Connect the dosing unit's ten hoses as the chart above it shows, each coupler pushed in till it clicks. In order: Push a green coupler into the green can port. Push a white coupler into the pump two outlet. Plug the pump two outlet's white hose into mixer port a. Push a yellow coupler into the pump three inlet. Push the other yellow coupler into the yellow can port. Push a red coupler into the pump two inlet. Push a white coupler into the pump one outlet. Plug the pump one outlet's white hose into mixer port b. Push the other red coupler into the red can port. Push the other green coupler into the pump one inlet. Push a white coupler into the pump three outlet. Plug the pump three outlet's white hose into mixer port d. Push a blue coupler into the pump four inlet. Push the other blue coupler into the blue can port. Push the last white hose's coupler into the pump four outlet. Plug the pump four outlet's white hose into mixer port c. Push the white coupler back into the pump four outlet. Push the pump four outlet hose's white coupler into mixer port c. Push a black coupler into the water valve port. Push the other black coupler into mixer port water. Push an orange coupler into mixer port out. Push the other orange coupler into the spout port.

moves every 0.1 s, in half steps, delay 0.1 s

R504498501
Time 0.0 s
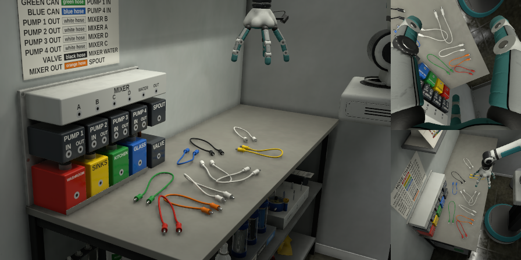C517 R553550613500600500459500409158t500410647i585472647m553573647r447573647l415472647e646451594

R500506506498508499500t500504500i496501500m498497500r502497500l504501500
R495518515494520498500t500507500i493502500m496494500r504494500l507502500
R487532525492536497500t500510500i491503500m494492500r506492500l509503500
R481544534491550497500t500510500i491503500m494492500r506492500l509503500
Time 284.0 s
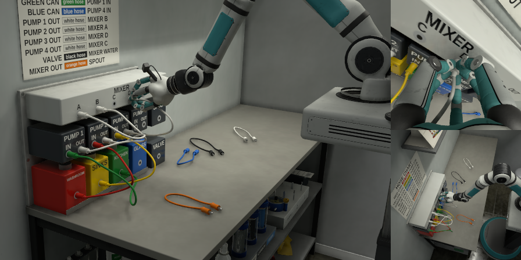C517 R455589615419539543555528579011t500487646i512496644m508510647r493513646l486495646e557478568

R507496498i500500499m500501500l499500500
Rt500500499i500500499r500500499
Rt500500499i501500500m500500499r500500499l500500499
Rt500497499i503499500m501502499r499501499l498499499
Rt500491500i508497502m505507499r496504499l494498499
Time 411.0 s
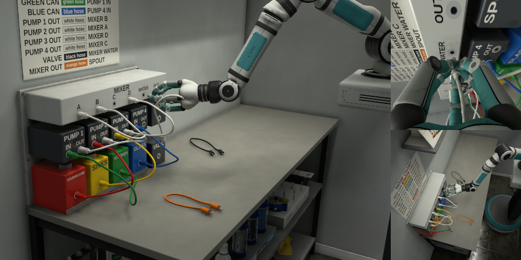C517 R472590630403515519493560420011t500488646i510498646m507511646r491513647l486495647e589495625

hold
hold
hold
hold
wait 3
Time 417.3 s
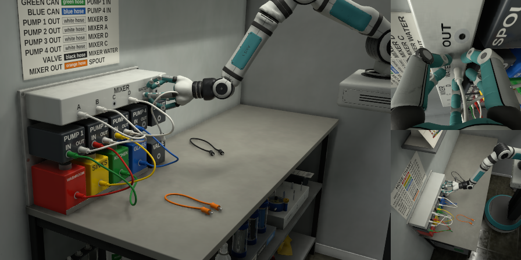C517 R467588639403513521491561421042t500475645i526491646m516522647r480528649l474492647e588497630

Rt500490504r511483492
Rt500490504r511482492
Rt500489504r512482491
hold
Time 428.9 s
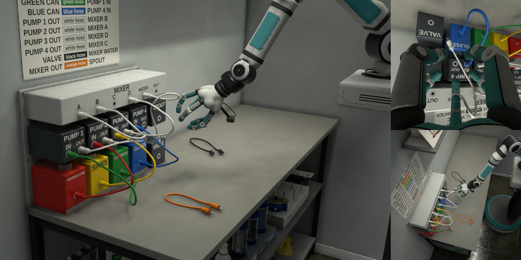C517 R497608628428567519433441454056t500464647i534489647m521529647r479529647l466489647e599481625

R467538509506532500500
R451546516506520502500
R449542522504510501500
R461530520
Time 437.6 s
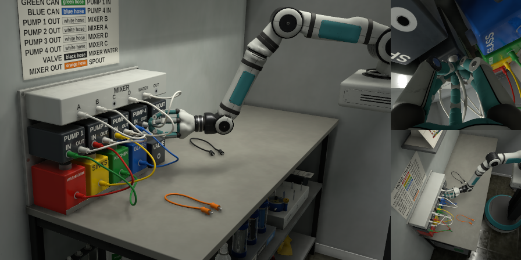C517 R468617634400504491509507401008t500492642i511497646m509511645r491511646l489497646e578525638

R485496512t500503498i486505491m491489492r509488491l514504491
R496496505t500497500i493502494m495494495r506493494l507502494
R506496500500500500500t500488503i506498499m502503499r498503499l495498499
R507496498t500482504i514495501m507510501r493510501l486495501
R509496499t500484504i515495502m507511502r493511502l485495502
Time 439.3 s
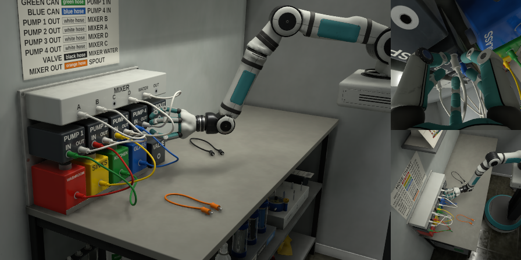C517 R470616635400504491509507401040t500472647i526491647m516522646r483523647l473491646e578522638

R577488558498500499500t500501499i497501499m499498499r502498499l502501499
R583480558486502497500t500506497i491503496m495493496r505493496l508503496
R578470548470504493500t500499501i501499501m501501501r499501501l500500501
R558462521453506489500
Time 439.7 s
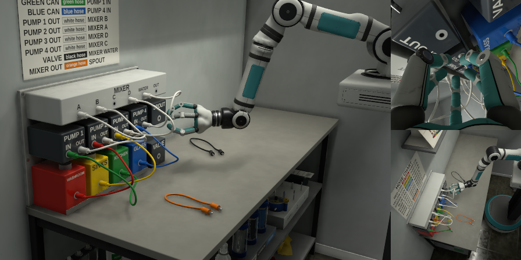C517 R485614646400505492508503400030t500476645i521493645m513518644r487518645l478493644e581514646

R534456500441508487500i506498503r497504503
R521454489437510486500m501502501
R520454486437512486500
R520454486436514487500
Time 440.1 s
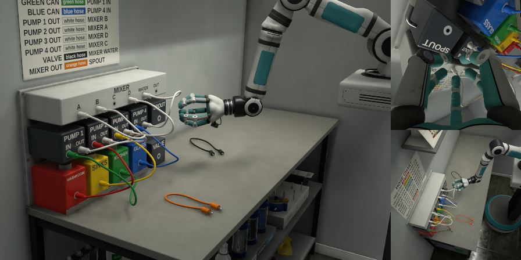C517 R494605648401512494501462407036t500474647i524492647m515521646r485521647l476492646e587501647

R519454488436514489500
R517454487436514489500
R517454487438516490500
R515456488437518492500
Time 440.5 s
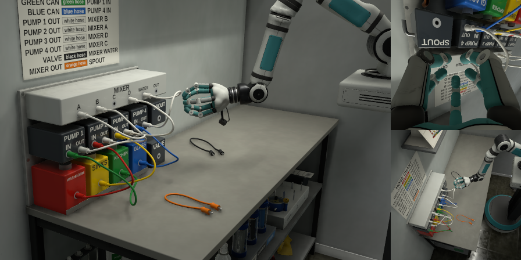C517 R498596645402519498487424437036t500474647i525492647m515521646r485521647l476492646e594488642

R511458487436518494500
R505458487437516496500
R502458490437518498500
R498460489437518498500
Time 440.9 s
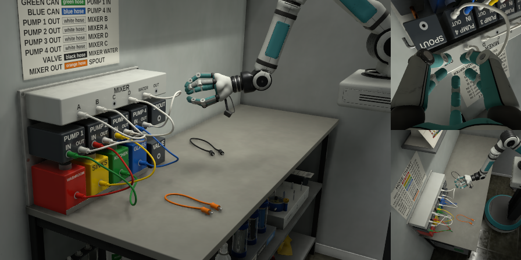C517 R500587642403523501477404482036t500474647i525492647m515521646r485521647l476492646e601479639

R494460487437518498500
R490462488437518498500
R488464487436518500500
R483464488438518501500
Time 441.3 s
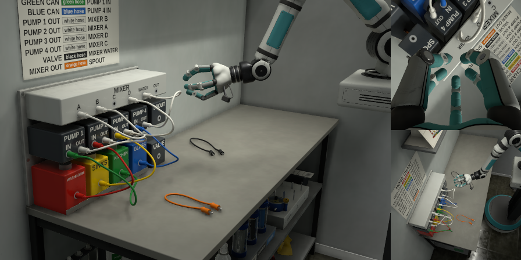C517 R498579639403525503477408532036t500474647i525492647m515521646r485521647l476492646e607473636

R481464489438518501500
R476466489435518502500
R474468489435520502500
R473466488437520503500
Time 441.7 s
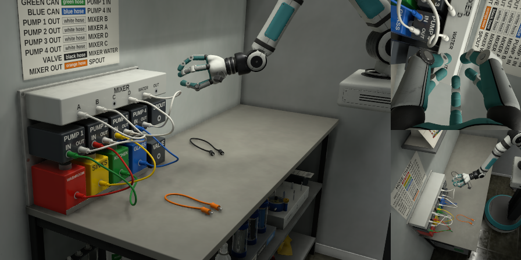C517 R493572636403525504486434574036t500474647i525492647m515521646r485521647l476492646e610471634

R473468488437518503500
R474470490437518503500
R475474493437518503500
R476482496438520501500
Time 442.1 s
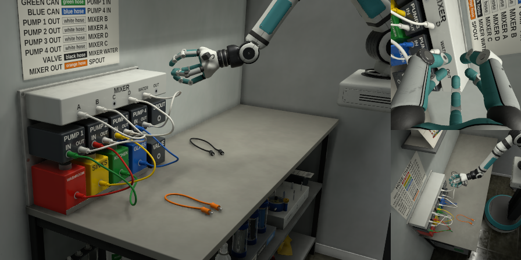C517 R486565634404526506500477597036t500474647i525492647m515521646r485521647l476492646e611470632

R478490501439520499500
R483500505439522499500
R486508510437522498500
R489516513437524496500
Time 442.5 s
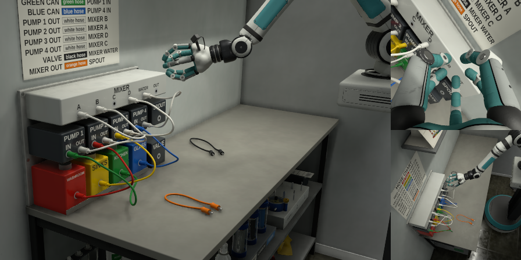C517 R481564633405529508516524596036t500474647i525492647m515521646r485521647l476492646e610470631

R491524518440526495500
R492528521442526496500
R491532520442526496500
R485540512450524497500
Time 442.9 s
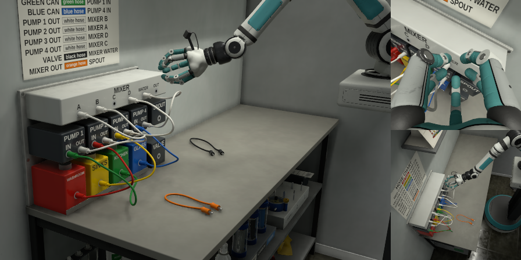C517 R478570637407536511533563570036t500474647i525492647m515521646r485521647l476492646e607473632

R478546501461520496500
R477542492477512498500
R481532487
R493516491
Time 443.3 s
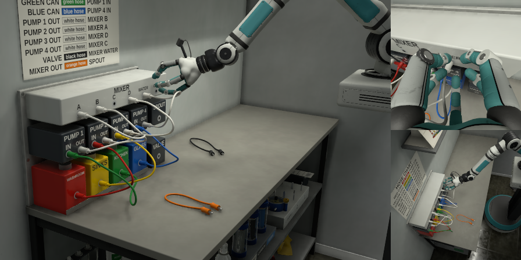C517 R473579638410542513543579543036t500474647i525492647m515521646r485521647l476492646e600479632

R501500498
hold
hold
R492510497
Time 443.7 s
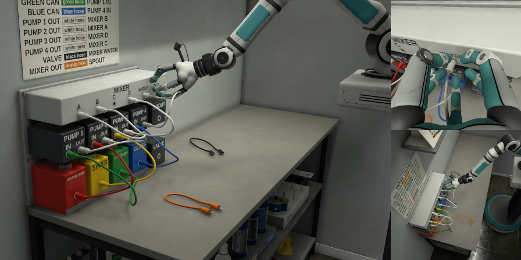C517 R471582636410542513543580543036t500474647i525492647m515521646r485521647l476492646e599481631

R484522492
R483526489503500499500
R486522491
R489516490
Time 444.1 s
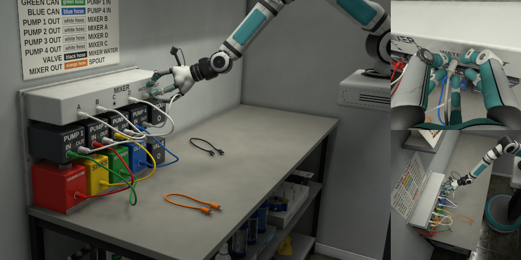C517 R468586635410542513543579544036t500474647i525492647m515521646r485521647l476492646e595485630

R493514491
R498508495
hold
hold
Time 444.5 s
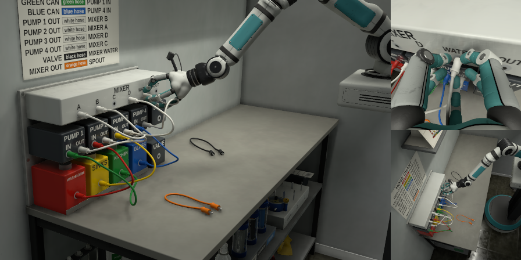C517 R466590633410542513544579544036t500474647i525492647m515521646r485521647l476492646e593489629

Rt500502500i498501500m499499500r501498500l501500500
Rt500506500i495502500m498496500r503496500l504501500
Rr503496500
Rt500506500i495502500m497496500r504495500l504501500
Rt500506500i495502500m497496500r504495500l504501500
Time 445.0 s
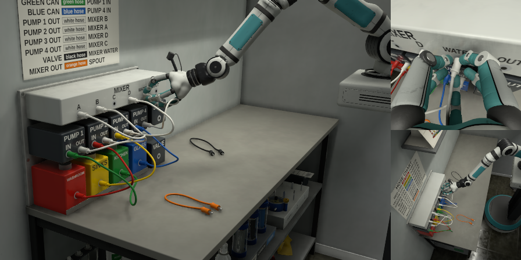C517 R466589633410542513544579544028t500479647i521493647m514518646r487518647l478493646e593489629

Rt500506500i495502500m497496500r504495500l504502500
Rt500506499i494502499m497496500r504495499l504502500
Rt500506499i494502499m497496500r501499499l505502500
Rt500500499i499500500m497496500l501500500
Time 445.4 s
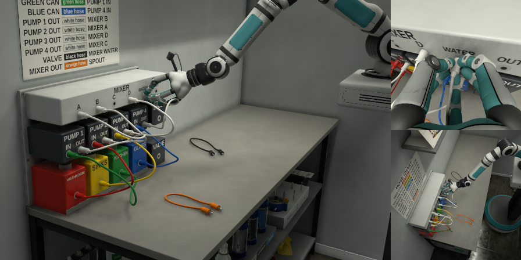C517 R466589633410542513544579544017t500485647i516495647m510514647r490514648l482495647e593489629

Ri500500499m497496499
Rt500505497i493501496m497496497r505493496l506502496
Rt500512495i485504492m493491493r509487492l514505492
Rt500516492i479507487m489485488r513481487l521507487
R502498501t500516491i478507486m488484487r514480486l522507487
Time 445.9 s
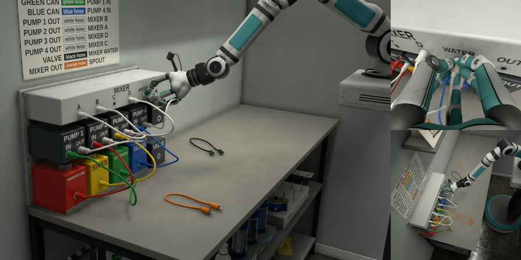C517 R466589633410542513543579544014t500486646i515495647m508511646r490514647l484495646e593489629

Rm488483487
hold
hold
R510500495t500522485i470509477m483476478r518473477l529509478
R518500492t500526481i465511471m480472472r521469470l534511472
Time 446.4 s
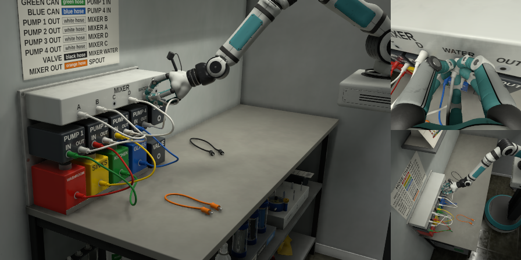C517 R466589633410542513543579544012t500487646i514496646m508511646r491514647l485495646e593489629

R526500488r521469470
R531500484
R526502486i465511471m479473472l533511472
R518498492
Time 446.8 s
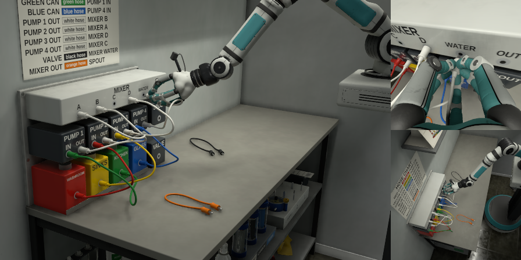C517 R470589631410542513543579544011t500488646i513496646m508510646r493513646l486495646e594487628

R511498498
hold
hold
hold
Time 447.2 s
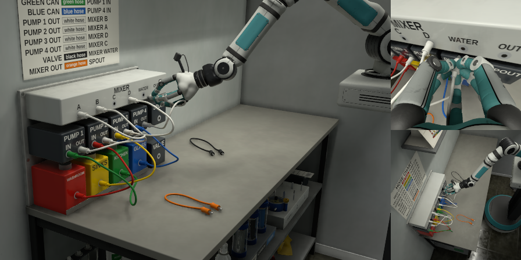C517 R472590630410542513543579544011t500488646i513496646m508510646r493513646l486495646e595486628

hold
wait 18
R504488495504500499500
R505480487509500499500
R506476483511502498500
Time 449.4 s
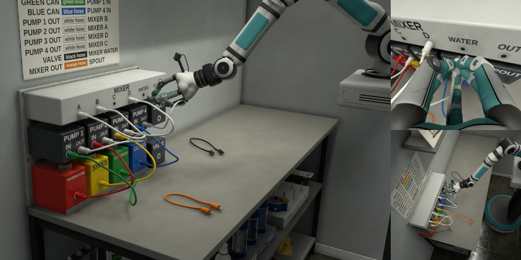C517 R472589629410542514544578545011t500488646i513496646m508510646r493513646l486495646e596485627

R504476482512502496500
R501476481514502497500
R499480480514502497500
R496484475516502497500
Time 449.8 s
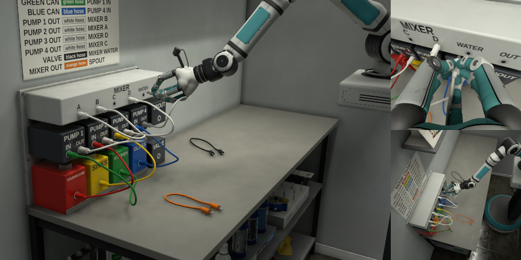C517 R472584625412543519546572552011t500488646i513496646m508510646r493513646l486495646e598483624

R493486472516502497500
R489488471516502497500
R488490470516502497500
R486490469516502497500
